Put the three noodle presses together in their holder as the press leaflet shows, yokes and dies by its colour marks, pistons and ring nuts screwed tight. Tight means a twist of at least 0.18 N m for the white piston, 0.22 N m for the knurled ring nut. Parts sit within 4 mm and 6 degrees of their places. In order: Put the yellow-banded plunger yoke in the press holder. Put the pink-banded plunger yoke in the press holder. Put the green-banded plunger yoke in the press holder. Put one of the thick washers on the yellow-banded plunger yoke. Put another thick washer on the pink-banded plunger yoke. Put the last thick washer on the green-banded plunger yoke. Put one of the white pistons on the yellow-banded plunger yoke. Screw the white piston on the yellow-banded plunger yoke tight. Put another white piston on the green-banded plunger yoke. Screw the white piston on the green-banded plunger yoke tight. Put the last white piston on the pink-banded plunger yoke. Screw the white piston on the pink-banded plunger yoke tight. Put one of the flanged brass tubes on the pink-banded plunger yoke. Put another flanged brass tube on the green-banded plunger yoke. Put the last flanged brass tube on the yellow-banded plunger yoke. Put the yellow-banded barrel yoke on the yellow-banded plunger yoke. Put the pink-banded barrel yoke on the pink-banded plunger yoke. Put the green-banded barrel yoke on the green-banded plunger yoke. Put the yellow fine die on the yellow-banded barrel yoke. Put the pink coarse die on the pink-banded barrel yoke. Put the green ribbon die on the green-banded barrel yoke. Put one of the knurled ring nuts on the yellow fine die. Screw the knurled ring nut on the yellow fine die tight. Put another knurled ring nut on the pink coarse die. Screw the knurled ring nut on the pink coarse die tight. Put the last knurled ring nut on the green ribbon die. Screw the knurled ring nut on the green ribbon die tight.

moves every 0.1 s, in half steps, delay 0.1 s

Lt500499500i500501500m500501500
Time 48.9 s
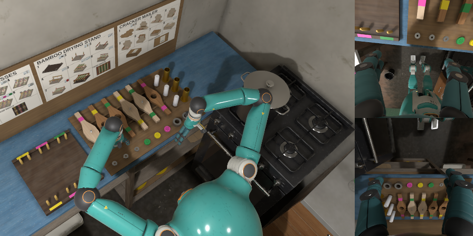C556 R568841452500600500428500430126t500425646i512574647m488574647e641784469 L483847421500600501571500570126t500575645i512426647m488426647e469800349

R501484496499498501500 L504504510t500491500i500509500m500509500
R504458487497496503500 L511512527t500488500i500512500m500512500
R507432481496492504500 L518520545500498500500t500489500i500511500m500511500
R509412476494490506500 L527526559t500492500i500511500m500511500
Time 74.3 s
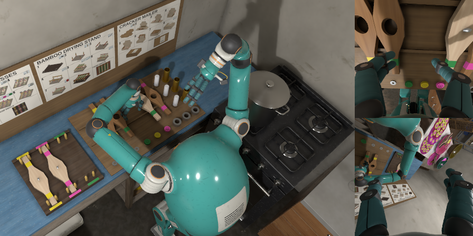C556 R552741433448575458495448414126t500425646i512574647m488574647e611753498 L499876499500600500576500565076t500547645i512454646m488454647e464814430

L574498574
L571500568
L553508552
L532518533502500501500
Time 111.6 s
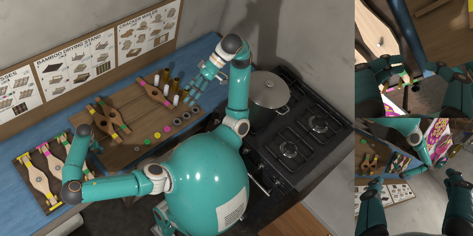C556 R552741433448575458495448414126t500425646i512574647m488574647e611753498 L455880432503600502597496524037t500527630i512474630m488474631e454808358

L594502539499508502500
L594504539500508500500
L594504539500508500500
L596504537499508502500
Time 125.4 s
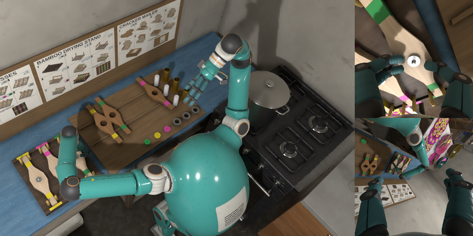C556 R552741433448575458495448414126t500425646i512574647m488574647e611753498 L432887432499600501600501510038t500528630i512474631m488473630e452812361

L500452500
L500472500
L500492500
hold
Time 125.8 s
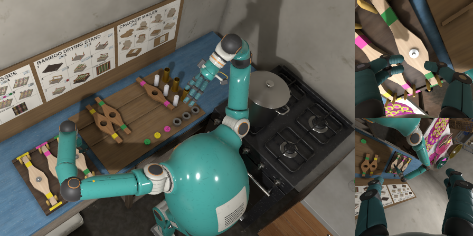C556 R552741433448574458496448414126t500425646i512574647m488574647e611753498 L432877432499600502600501510038t500528630i512474631m488473630e453809360

hold
Lt500501502i500498502m500498502
Lt500510510i500488510m500488511
L500500500t500526516i500471516m500471517
Lt500537513i500465513m500465513
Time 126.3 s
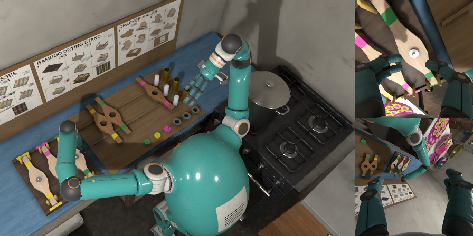C556 R552741433448575458495448414126t500425646i512574647m488574647e611753498 L432877432499600501600501510052t500535637i512465638m488465638e453809360

Lt500534505i500471505m500471505
hold
Lt500510499i500490499m500490499
hold
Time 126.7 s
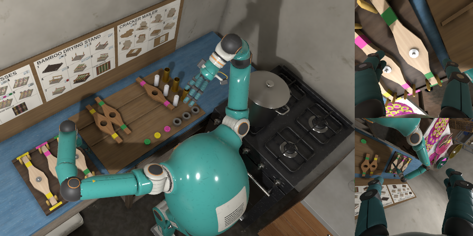C556 R552741433448575458495448414126t500425646i512574647m488574647e611753498 L432877432499600501600501510125t500573646i512431647m488430647e453809360

hold
L508500499t500490500i500510500m500509500
L515500497t500488500i500512500m500512500
Lt500490499i500510499m500511499
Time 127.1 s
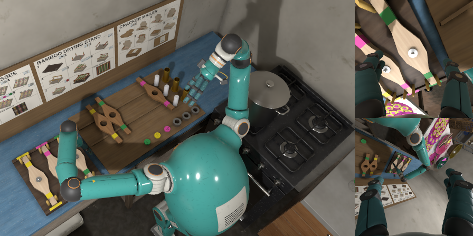C556 R552741433448575458495448414126t500425646i512574647m488574647e611753498 L433877431499600501600501510120t500569647i512433647m488432647e453809360

L503500500t500492499i500510499m500510499
Lt500493500i500511500m500511500
Lt500494500i500512500m500512500
Lt500494500i500512500m500512500
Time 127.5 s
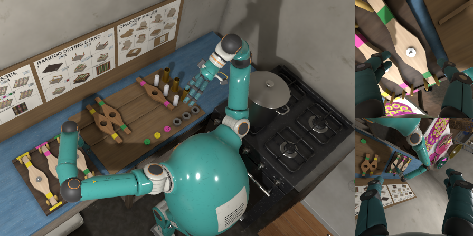C556 R552741433448575458495448414126t500425646i512574647m488574647e611753498 L434877431499600501600501510095t500558646i512446647m488446647e453809359

Lt500493500i500512500m500512500 B500500498
Lt500492500i500512500m500512500 B500500487
Lt500492500i500512500m500512500 B500500469
Lt500491500i500512500m500512500 B500500452
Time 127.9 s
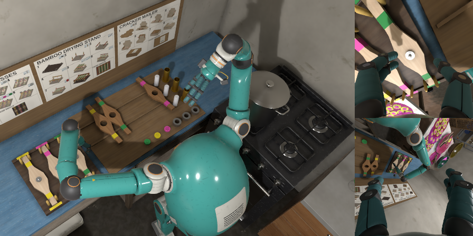C556 R552741434447575459493448415126t500425646i512574647m488574647e613753498 L435877435499600502600501507072t500550646i512461647m488461647e452809361

Lt500491500i500505500m500505500 B500500443
Lt500491500i500505500m500505500 B500500442
Lt500489500 B500500448
Lt500499500i500502500m500502500 B500500462
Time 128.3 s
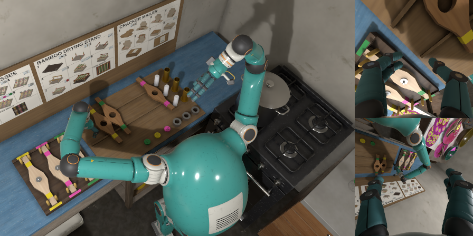C556 R558741439441574469479448417126t500425646i512574647m488574647e628753493 L443877461500600501600501490052t500539646i512469647m488469647e447809384

Lt500496499i500505499m500505499 B500500480
Lt500498500i500501500m500501500
Lt500494499i500502500m500502500
Lt500496500i500498500m500498500
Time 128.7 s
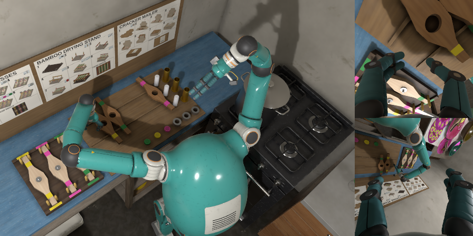C556 R560741441439574472474448418126t500425646i512574647m488574647e634753489 L446877469500600501599501485045t500534646i512473646m488472646e446809394

Li500501500m500501500
Li500499500m500499500
Li500499500
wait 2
L521498512500486500500
L543494526500468500500
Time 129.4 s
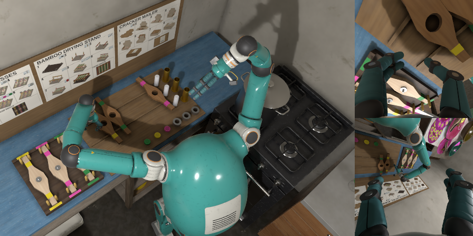C556 R560741441439575472474448418126t500425646i512574647m488574647e634753489 L446877468500600502599501485042t500531645i512471646m488472646e446809394

L563490536500454500500
L574490541498446499500
L580490546498442499500
L582490547500440500500
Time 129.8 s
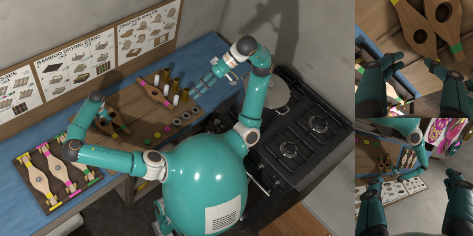C556 R560741441439575472474448418126t500425646i512574647m488574647e634753489 L459876476500600501599500517042t500531645i512471646m488472646e446810402

L584490548500438500500e509502569
L584490548500438500500e512498571
L582488547500438500500e518500573
L584490548499436497500e523500576
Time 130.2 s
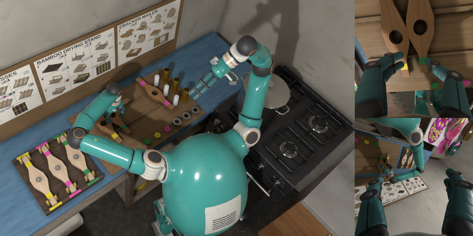C556 R560741441439575472474448418126t500425646i512574647m488574647e634753489 L477873486499600501581500559042t500531645i512471646m488472646e448811418

L582488547501438498500
L582488547500438500500
L582490547500438500500
L584490548500438500500
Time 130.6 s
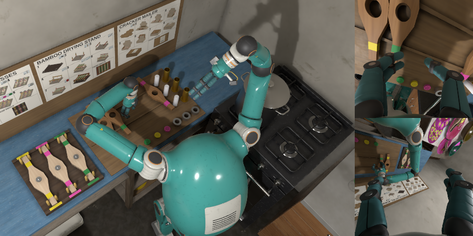C556 R560741441439575472474448418126t500425646i512574647m488574647e634753489 L495871497500600501544500590042t500531645i512471646m488472646e454811435

L584490548500438500500
L582490547500438500500e555490568
L582490547500438500500e559486563
L584490548500438500500e565488561
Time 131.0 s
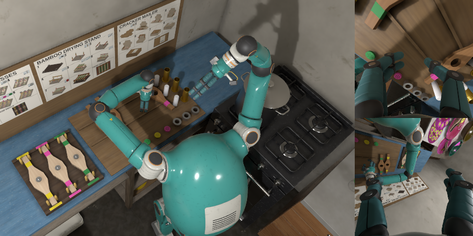C556 R560741441439575472474448418126t500425646i512574647m488574647e634753489 L514868507500600500499500600042t500531645i512471646m488472646e466810451

L584490548500438500500
L584488548502438501500
L582488547502440501500
L584490548500438500500
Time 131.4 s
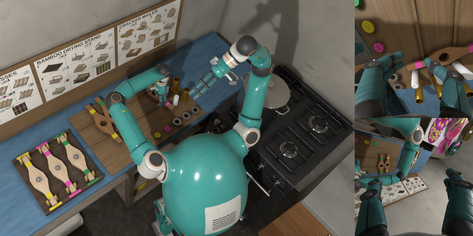C556 R560741441439575472474448418126t500425646i512574647m488574647e634753489 L533866518500600500453500588042t500531645i512471646m488472646e482808464

L580492546500440500500
L575494544502444501500
L556504531503458499500
L535514520503474499500
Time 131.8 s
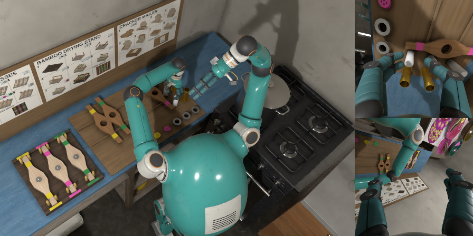C556 R560741441439575472474448418126t500425646i512574647m488574647e634753489 L551864528500600499419500559042t500531645i512471646m488472646e501807474

L516512509502488501500
L505504502500496500500
hold
hold
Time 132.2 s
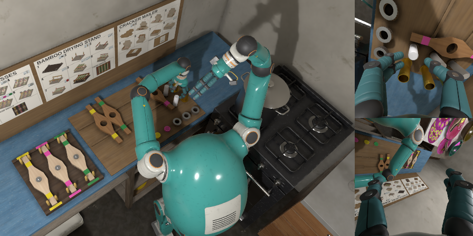C556 R560741441439575472474448418126t500425646i512574647m488574647e634753489 L556866531500600500412500548042t500531645i512471646m488472646e507808475

L501524503
L502548505
L503554503
L502544501
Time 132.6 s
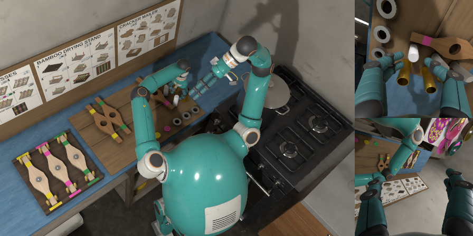C556 R560741441439575472474448418126t500425646i512574647m488574647e634753489 L556871531500600499412500548042t500531645i512471646m488472646e507811476

L501526498
L500508500
hold
hold
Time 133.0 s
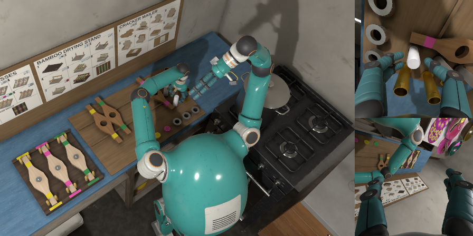C556 R560741441439574472474448418126t500425646i512574647m488574647e634753489 L556877532500600500412500548042t500531645i512471646m488472646e507814477

Lt500495500i500505500m500504500
hold
Lt500495500i500505500m500504500
Lt500495500i500505500m500504500
Lt500495500i500505500m500504500
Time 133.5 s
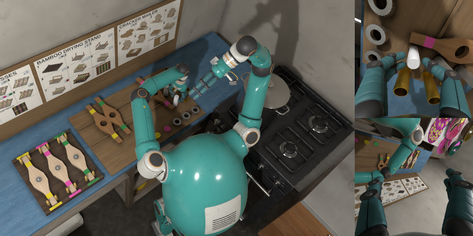C556 R560741441439575472474448418126t500425646i512574647m488574647e634753489 L556877532500600500412500548032t500525645i512476646m488476646e507814477

Lt500495500i500505500m500504500
Lt500495500i500505500m500504500
Lt500495500i500505500m500504500
Lt500501500i500499500m500504500
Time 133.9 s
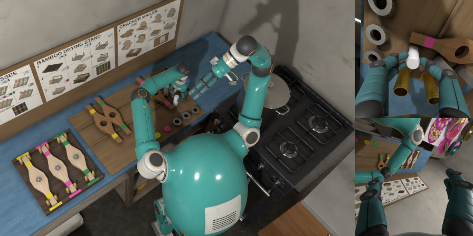C556 R560741441439575472474448418126t500425646i512574647m488574647e634753489 L556877532500600500412500548022t500520646i512481647m488480646e507814477

Lt500501500i500499500m500504500
Lt500492497i500506498m500503499
Lt500486495i500510497m500506498
L500486500t500490497i500507498m500504498
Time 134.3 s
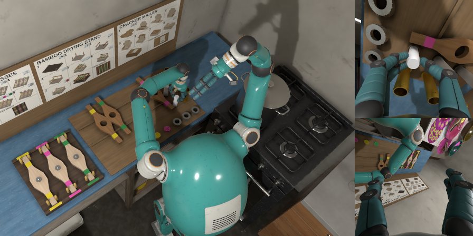C556 R560741441439575472474448418126t500425646i512574647m488574647e634753489 L556877532500600500412500548020t500519645i512482647m488482647e507814477

L498462499t500490497i500508498m500506498
L482448486502492501500t500489496i500510497m500508497
L457454464502480501500t500488496
L434468447500470500500
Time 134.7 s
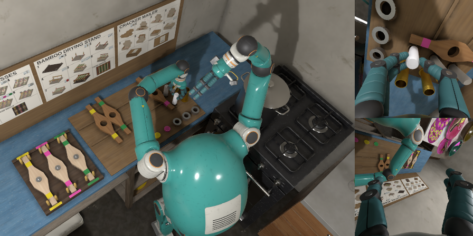C556 R560741441439574472474448418126t500425646i512574647m488574647e634753489 L553869529500600501410499544019t500518645i512482647m488482646e505810475

L423482437498464499500t500487495i500511496m500509497
L420490434498462499500t500486494i500513495m500510496
L420494434498462499500t500484494i500514495m500512496e413480440
L420494434498464499500t500484493i500514495
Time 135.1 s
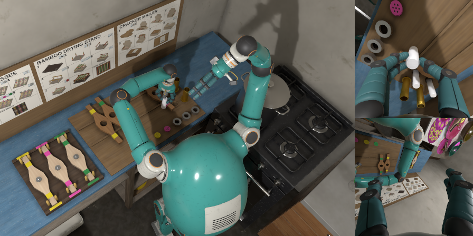C556 R560741441439574472474448418126t500425646i512574647m488574647e634753489 L536866516500600501402500518019t500518645i512482646m488482646e485805466

L420494434497464501500
L420494434497462501500
L420492434498462499500
L419492436500464500500
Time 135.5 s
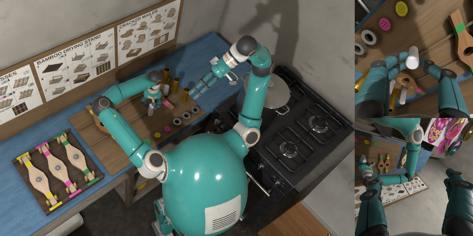C556 R560741441439574472474448418126t500425646i512574647m488574647e634753489 L518864501500600501401500489018t500517645i512482646m488482646e468801451

L419492436499464502500
L420494434497462501500t500489496i500510496m500508497
L422494435498462499500e461494406
L420492434498462499500e467492400
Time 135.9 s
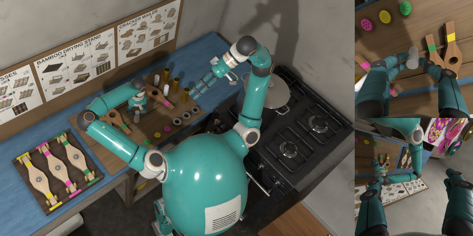C556 R560741441439574472474448418126t500425646i512574647m488574647e634753489 L501863486500600501408500462018t500517645i512482646m488482646e455800431

L420492434497464501500i500510497e474496401
L419492436499464502500
L421492437500462500500
L419494436500462500500
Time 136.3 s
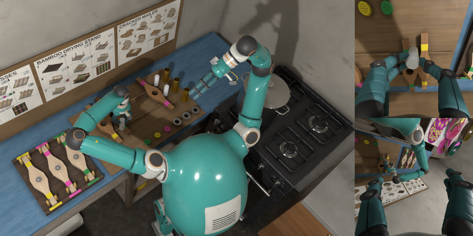C556 R560741441439574472474448418126t500425646i512574647m488574647e634753489 L483861472500600501422500437019t500517645i512482646m488482646e449800409

L420494434497464501500
L420492434497464501500
L421492437500462500500
L419494436500462500500
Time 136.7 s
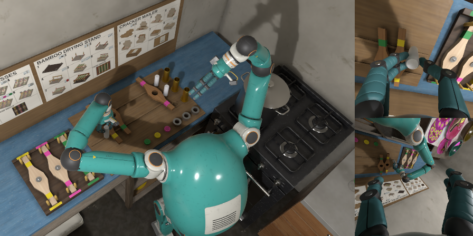C556 R560741441439574472474448418126t500425646i512574647m488574647e634753489 L465860457500600500443500418019t500517645i512482646m488482646e449801387

L419494436499464502500
L419492436499464502500
L421492437499462502500
L420492434499462502500e520510450
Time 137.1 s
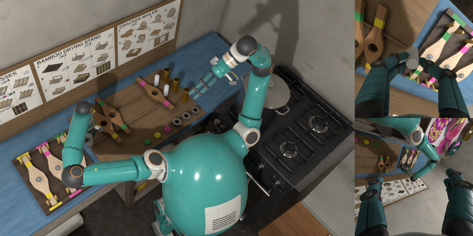C556 R560741441439574472474448418126t500425646i512574647m488574647e634753489 L447858443500600500469500405019t500517645i512482646m488482646e453802370

L420492434500462500500e517512457
L419494436500464500500i500512496m500509497
L419494436499464502500t500489496i500511496m500508497
L421494437499462502500m500509497
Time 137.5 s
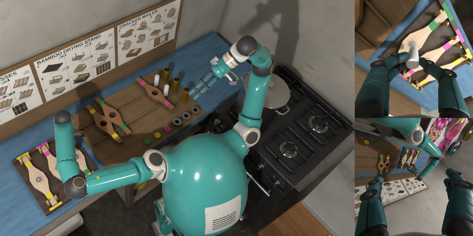C556 R560741441439575472474448418126t500425646i512574647m488574647e634753489 L429857428501600501497501400019t500517645i512482646m488482646e457804360

L421492437499462502500t500487495i500513496m500510497
L420492434499462502500t500488495i500511496m500509497e503504493
L419494436499464502500e497508501
L421494437500464500500
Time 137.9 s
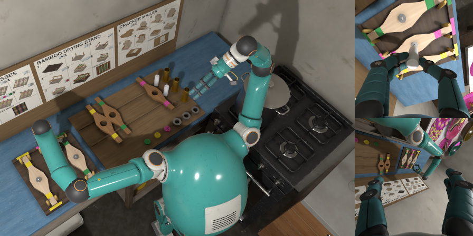C556 R560741441439574472474448418126t500425646i512574647m488574647e634753489 L411855414500600501526501404018t500518645i512482646m488482646e459804357

L423494437497464501500t500487495i500512496m500510497
L436500448497470501500t500485494i500514495m500511496
L454514465499480502500t500484494m500512496
L474516480499488502500t500487495i500512496m500510497
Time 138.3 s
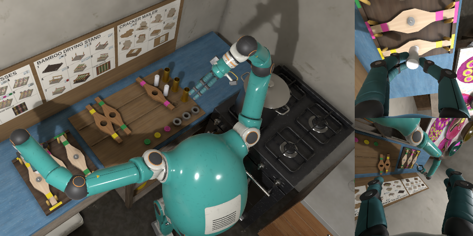C556 R560741441439574472474448418126t500425646i512574647m488574647e634753489 L396855401501600500549500413018t500517645i512482646m488482646e457804360

L491508491t500489496i500510496m500508497
hold
hold
hold
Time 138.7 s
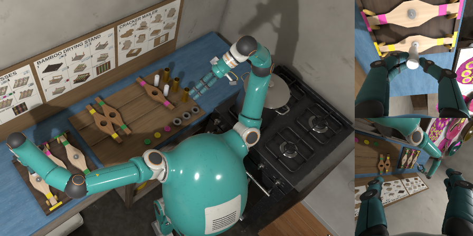C556 R560741441439574472474448418126t500425646i512574647m488574647e634753489 L394857399500600500552500415018t500518645i512482646m488482646e457804361

L503518497502500501500
L508536492504500502500
L510538491504500500500
L508534492504500500500t500487495i500512496m500509497
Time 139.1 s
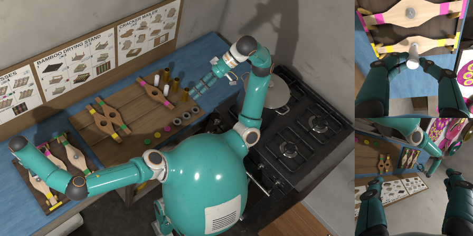C556 R560741441439575472474448418126t500425646i512574647m488574647e634753489 L395862398500600501552501415018t500518645i512482646m488482646e458804359

L504528495t500489496i500510497m500508498e505510489
L503520499
L500516500
L500516500
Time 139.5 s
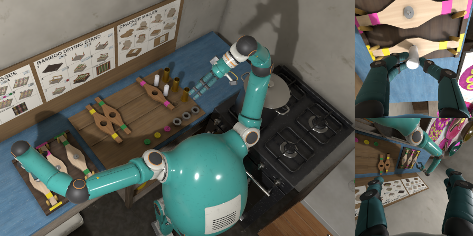C556 R560741441439575472474448418126t500425646i512574647m488574647e634754489 L395868398500600503552503415019t500518645i512482646m488482646e459805357

L500510500
Lt500488496i500511496m500509497
Lt500487495i500513496m500510497
Lt500485494i500514495m500512496
L500504500500506500500t500484494
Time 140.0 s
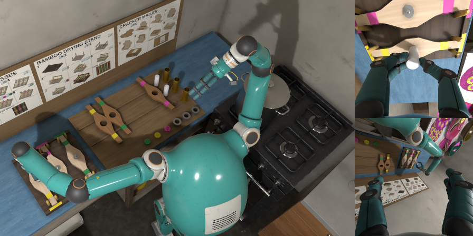C556 R560741441439574472474448418126t500425646i512574647m488574647e634753489 L395869398499600503552503415018t500517645i512482646m488482646e459805357

L500504500500534500500i500514495
L500502500501568498500
L499502502499596497500
L499504502500612500500e493508506
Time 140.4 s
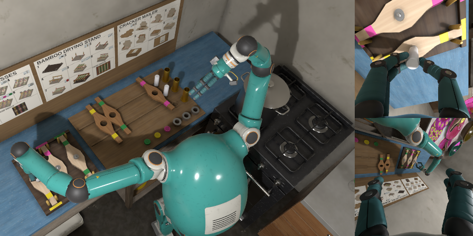C556 R560741441439575472474448418126t500425646i512574647m488574647e634753489 L395869398501600503520503402018t500517645i512482646m488482646e459805358

L499502502500620500500
L499502502500620500500
L501502503498618499500e495504507
L502502501500618500500
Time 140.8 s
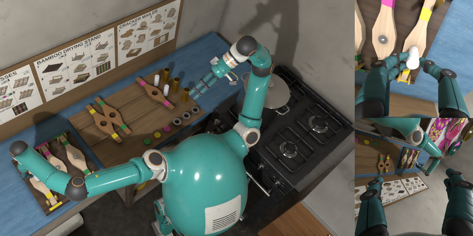C556 R560741441439575472474448418126t500425646i512574647m488574647e634753489 L395869398502600501436502423018t500517645i512482646m488483646e457806359

L502502501501618498500
L504502502499618497500e498502504
L504502502498618499500
L504502500500620500500
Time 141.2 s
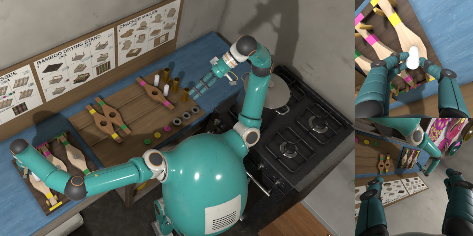C556 R560741441439575472474448418126t500425646i512574647m488574647e634753489 L395869398502600499400502502018t500518645i512483646m488483646e457806360

L504502500501618498500e502506495
L503502497499618497500
L503502497498618499500
L503502497500620500500e504504491
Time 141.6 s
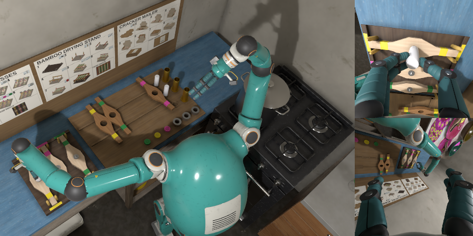C556 R560741441439575472474448418126t500425646i512574647m488574647e634753489 L395869399500600497439502579018t500518646i512483646m488483646e457807360

L503502497500620500500
L503502497498620499500e505510489
L502502496498618499500
L502502496498618499500
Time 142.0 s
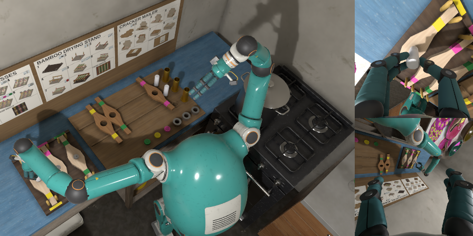C556 R560741441439574472474448418126t500425646i512574647m488574647e634753489 L395869399498600498524503597018t500518646i512483646m488483646e458808358

L502502496500618500500e504506491
L500502496501618498500
L500502496500616500500e503506493
L499502497500618500500
